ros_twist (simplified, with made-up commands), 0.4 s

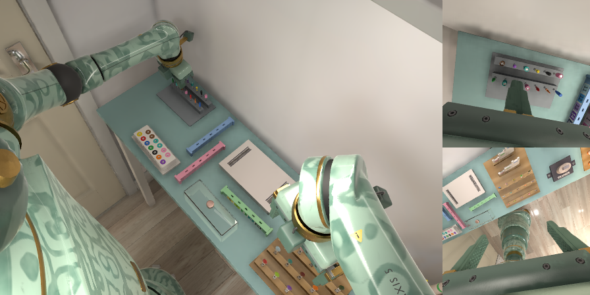R 395 -109 368, 0 0 -100, 0 -100 0, 110. L 463 516 63, 15 3 -99, 24 -97 1, 0. Base. Camera 211 -182 932, 25 43 -87, 87 -48 1

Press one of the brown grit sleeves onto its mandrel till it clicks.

right_twist: {linear: {x: 0.000, y: 0.000, z: 0.000}, angular: {x: 0.00, y: 0.00, z: 0.00}}
right_gripper: {position: 0.110}
left_twist: {linear: {x: -0.002, y: 0.001, z: 0.038}, angular: {x: 0.00, y: 0.00, z: 0.00}}
left_gripper: {position: 0.000}
cmd_vel: {linear: {x: 0.000, y: 0.000}, angular: {z: 0.000}}
